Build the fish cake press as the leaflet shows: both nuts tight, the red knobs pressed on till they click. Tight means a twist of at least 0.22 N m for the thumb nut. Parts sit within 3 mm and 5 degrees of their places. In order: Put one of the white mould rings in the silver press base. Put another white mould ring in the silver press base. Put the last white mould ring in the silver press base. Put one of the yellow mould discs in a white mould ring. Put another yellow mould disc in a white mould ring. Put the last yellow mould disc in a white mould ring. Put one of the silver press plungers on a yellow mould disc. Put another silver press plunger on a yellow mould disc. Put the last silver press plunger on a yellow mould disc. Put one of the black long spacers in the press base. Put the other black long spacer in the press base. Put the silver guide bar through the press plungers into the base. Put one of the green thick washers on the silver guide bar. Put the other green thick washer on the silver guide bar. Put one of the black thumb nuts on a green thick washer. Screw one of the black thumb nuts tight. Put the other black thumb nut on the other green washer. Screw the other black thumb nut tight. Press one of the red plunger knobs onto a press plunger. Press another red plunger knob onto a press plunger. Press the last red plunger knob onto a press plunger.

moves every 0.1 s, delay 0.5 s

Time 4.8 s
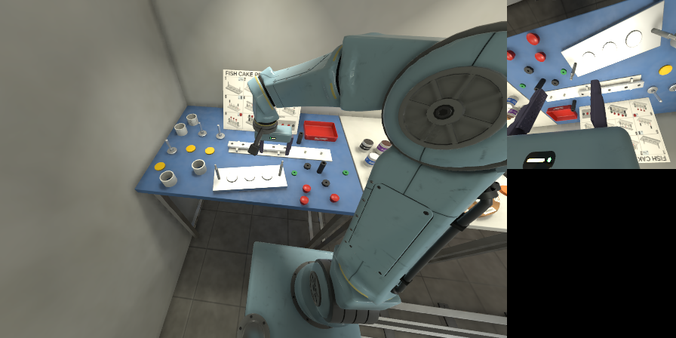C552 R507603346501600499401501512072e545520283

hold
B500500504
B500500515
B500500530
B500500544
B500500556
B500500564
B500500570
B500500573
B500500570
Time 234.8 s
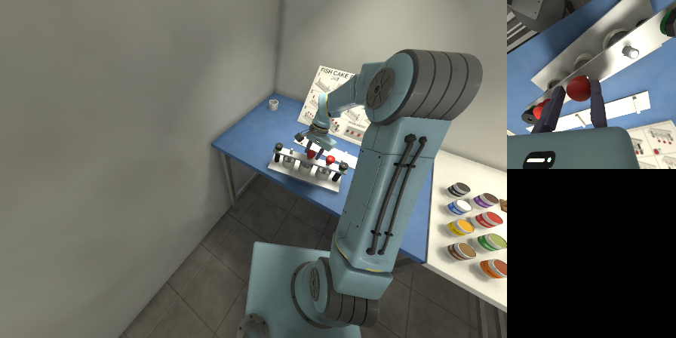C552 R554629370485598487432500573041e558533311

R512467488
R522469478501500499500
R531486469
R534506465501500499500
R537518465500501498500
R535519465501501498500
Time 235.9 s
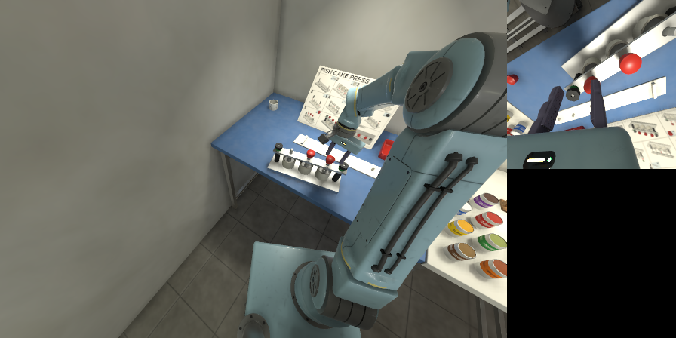C552 R573620352487599489433500574044e562524293

R536520465501500498500
R535520464
R535520464501501499500
R535521465501501498500
R534521466
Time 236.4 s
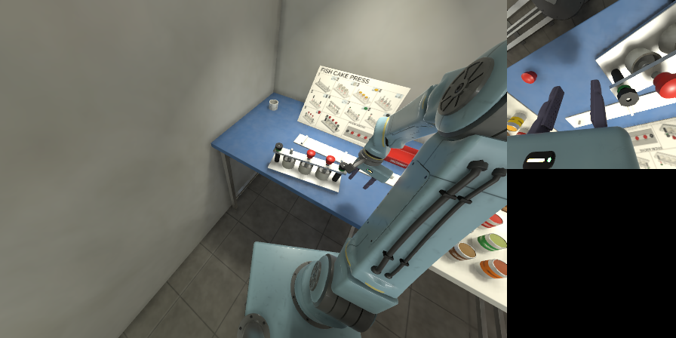C552 R594632331489599491433500574044e568524288

R527519473
R519516482500500499500
R510509490
hold
R500500500
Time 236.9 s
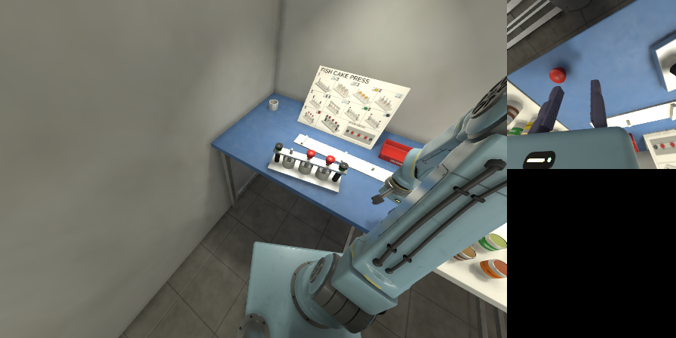C552 R613643312491599493433499575044e580526287

hold
R500502501
R499510502
R499519503
R499522502
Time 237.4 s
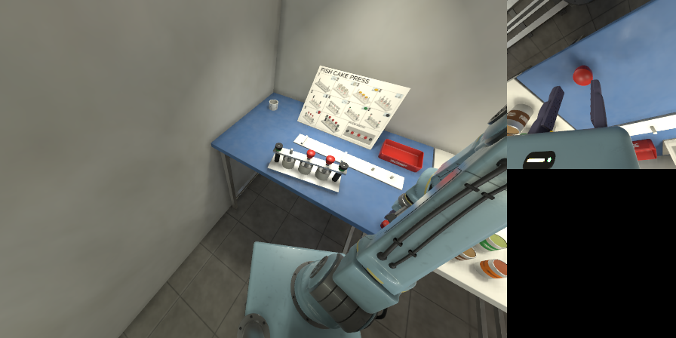C552 R618647307492599493433500575044e585528288

R500520500
R500512500
R500504500
hold
R500500500501500499460
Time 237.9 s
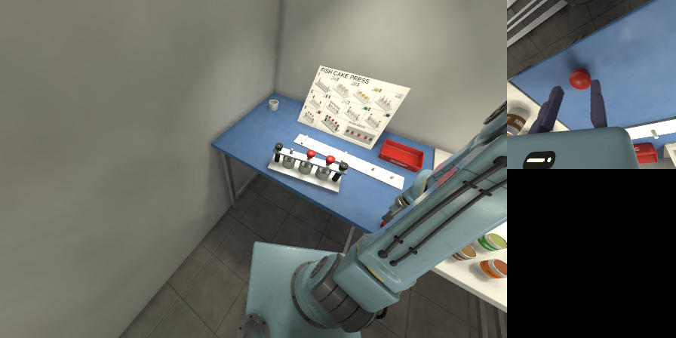C552 R618654308492599493433500575044e590532292

R500500500501500500460
R499499500500500500460
R500500500500500500466
R500500500
hold
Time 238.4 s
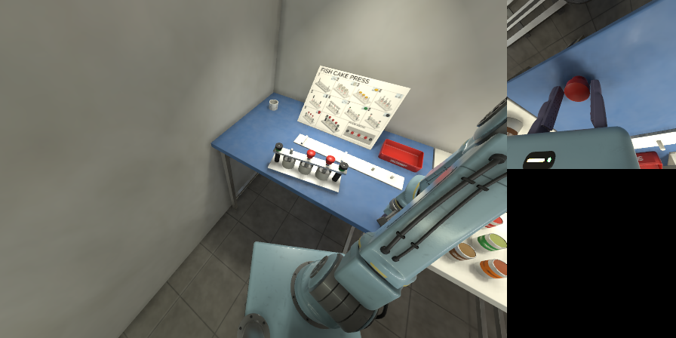C552 R618657308493600493433500575043e592534293

hold
hold
R492490504
R482481508
R469477512
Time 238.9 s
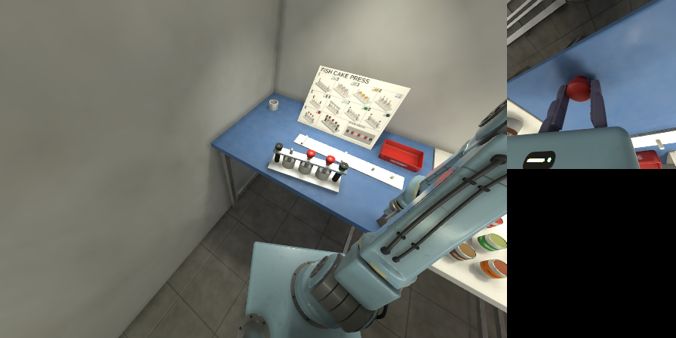C552 R618657308493600494433500575032e592533293

R461477516
R457478519
R457480520499499500500
R458481522
R458480524
R459480526
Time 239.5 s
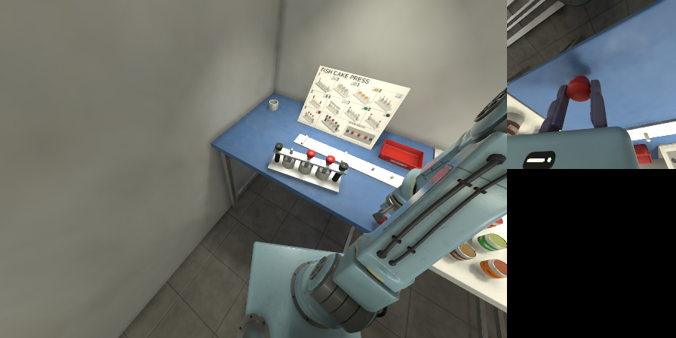C552 R606648313493600494433500575032e579527290

R460481527
R461482529
R463482531
R465482533501499501500
R466482535
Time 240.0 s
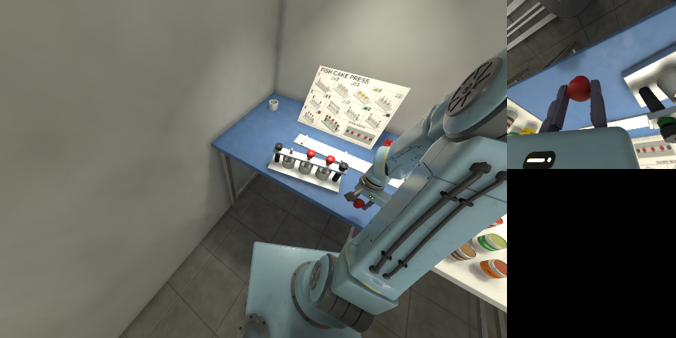C552 R585638324493600493433501574032e563522286

R468483537
R470485538
R471485540
R472484540
R472485541
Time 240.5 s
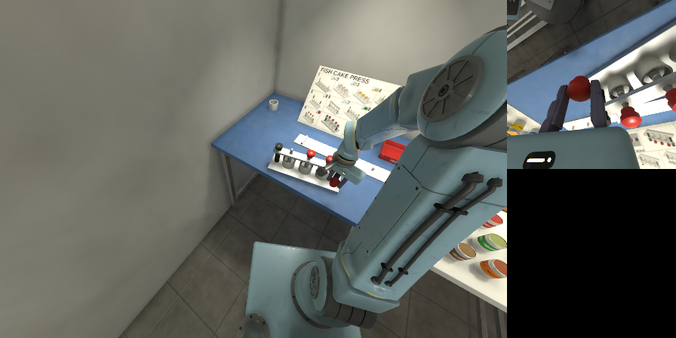C552 R565628340493600493432500574032e555521287

R472487541
R473495541e496515530
R475504537e496517531
R484515525500500501500e496515525
R492520511
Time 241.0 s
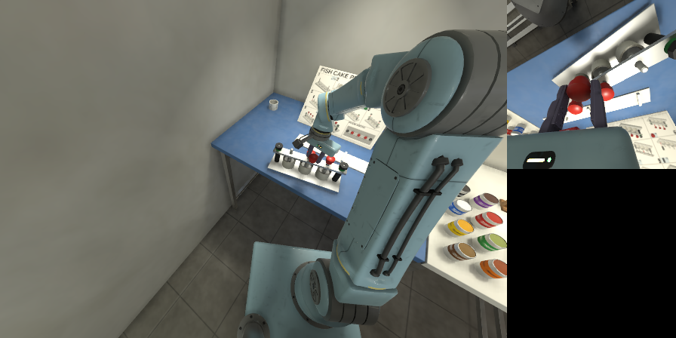C552 R547618364493600493432500574032e550525298

R499514503
hold
hold
hold
R500500500
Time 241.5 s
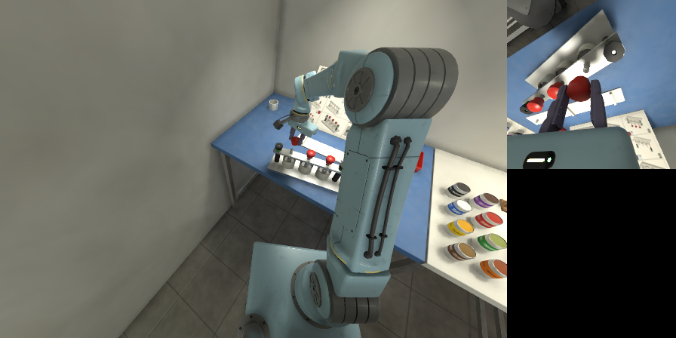C553 R537621379493599493432500573032e548533311

R500501499
R500506498
R500512498
R500513498
R499510499
R499508500
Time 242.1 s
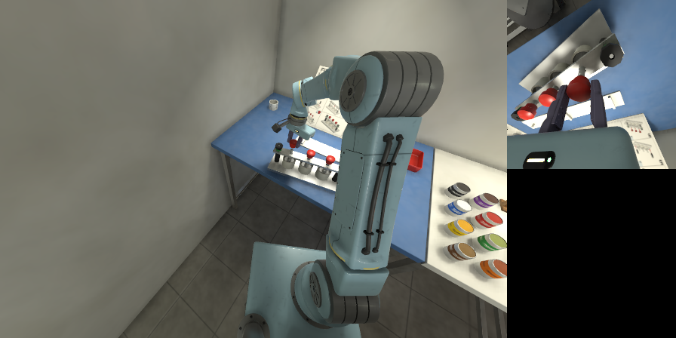C552 R536623379493599493432500573032e548533312

R500509500
R500509500
R500510500
R500511500
R500509499
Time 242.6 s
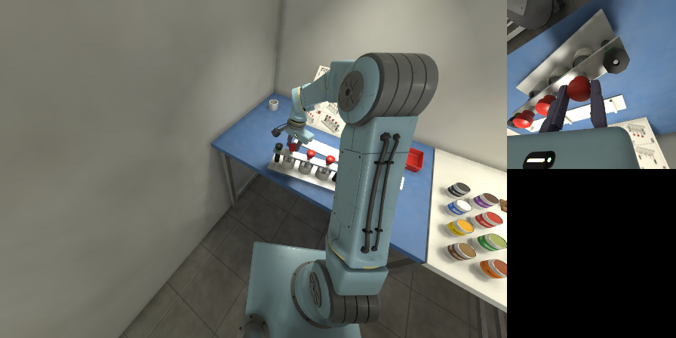C552 R536628378493600493432500573032e548535314

R500505499
R500500500
R500495500500500500500
R500491500
R500492499
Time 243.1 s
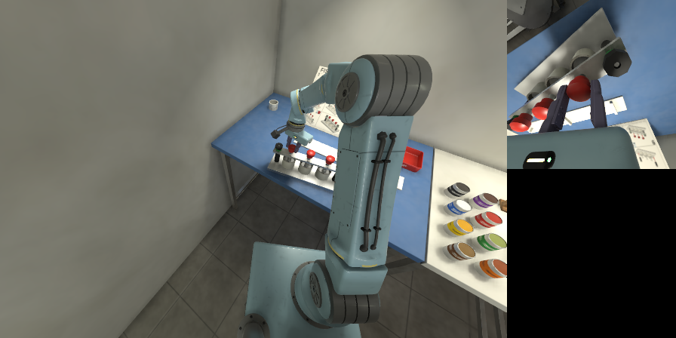C552 R536629379493600493432500573032e547535315

R500497500
hold
hold
R500504500
R500508500
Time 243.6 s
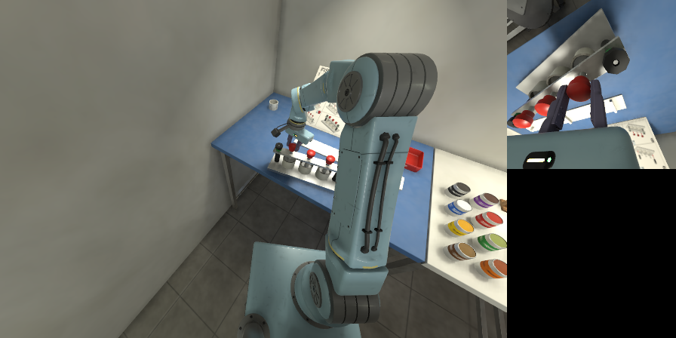C552 R536627378493600493432500573032e547534313

R500507500
R500502500500500500510
R500500499500500500508
R500500500
hold
hold
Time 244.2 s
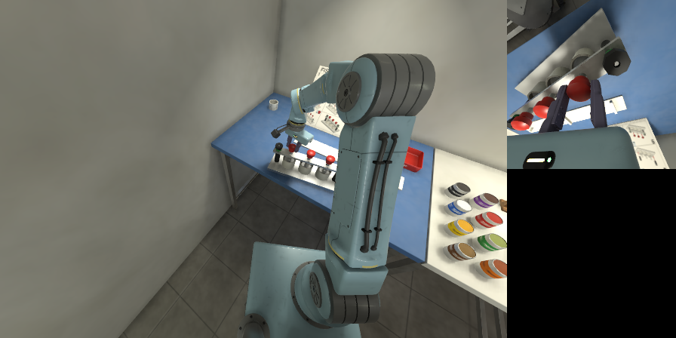C552 R536629378493600493432500573033e547535314

R499499500
R499496501
R499485501
R500473500500500500531
R500465495
R501462489
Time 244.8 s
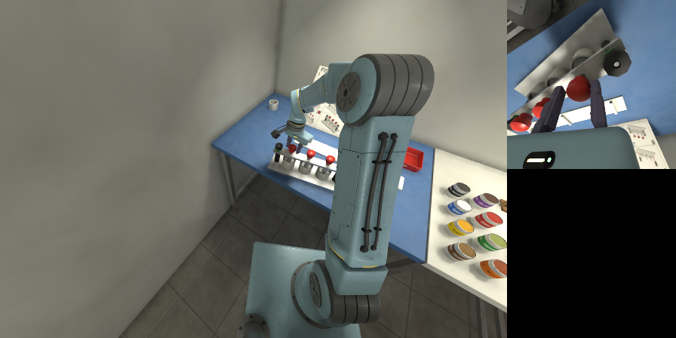C552 R536629378493600493432500573041e547535314

R501462479
R502464470
R502471470
R502480478
R501491489
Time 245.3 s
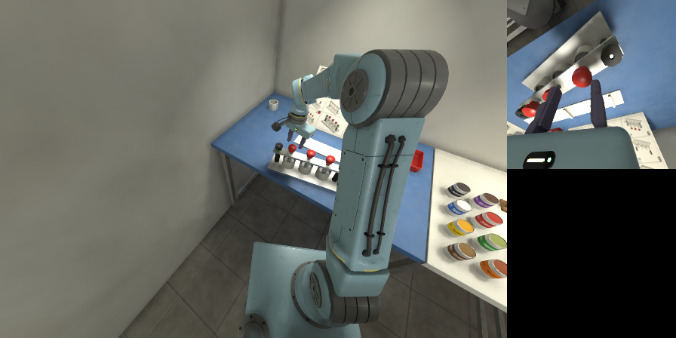C552 R536615376493600493432500573066e547530307

R500497496
hold
hold
hold
hold
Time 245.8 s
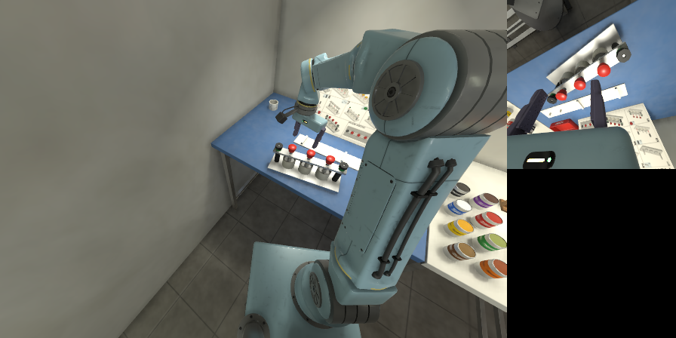C552 R537601364493600494432500573072e548523292

hold
hold
hold
hold
hold
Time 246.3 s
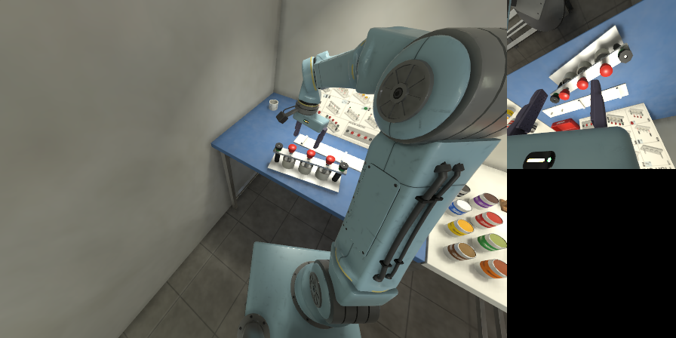C552 R537601364493600493432500573072e548523292

hold
hold
hold
hold
hold
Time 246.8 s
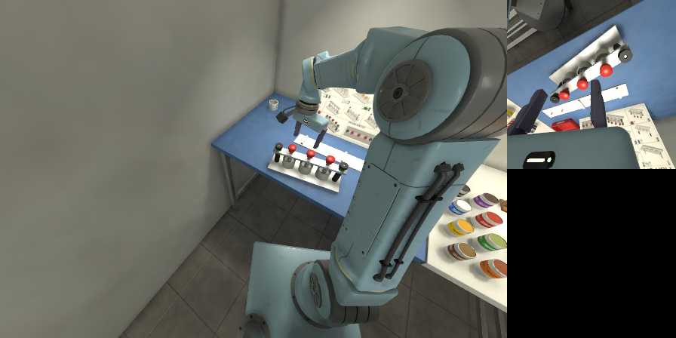C552 R537601364493600493432500573072e548523292

done
